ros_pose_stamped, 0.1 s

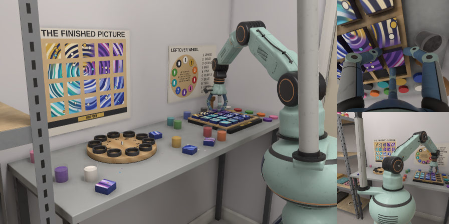R 444 -423 892, 0 1 -100, 52 -85 -1, 55, tips 0 -36 146, 31 17 146, -31 17 147. Base. Camera -167 1119 1297, 50 -83 -25, -85 -52 2
pose: {position: {x: 0.4443, y: -0.4226, z: 0.8916}, orientation: {x: -0.962, y: -0.273, z: 0.001, w: 0.004}}
gripper: {position: 0.0546}
thumb: {thumb_x: 0.0000, thumb_y: -0.0355, thumb_z: 0.1463}
index: {index_x: 0.0308, index_y: 0.0166, index_z: 0.1463}
middle: {middle_x: -0.0309, middle_y: 0.0173, middle_z: 0.1466}
base: {forward: 0.0000, left: 0.0000, turn_left: 0.000}

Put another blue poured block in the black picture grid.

pose: {position: {x: 0.4442, y: -0.4221, z: 0.9048}, orientation: {x: -0.962, y: -0.273, z: 0.001, w: 0.003}}
gripper: {position: 0.0563}
thumb: {thumb_x: 0.0000, thumb_y: -0.0372, thumb_z: 0.1463}
index: {index_x: 0.0319, index_y: 0.0176, index_z: 0.1463}
middle: {middle_x: -0.0325, middle_y: 0.0185, middle_z: 0.1466}
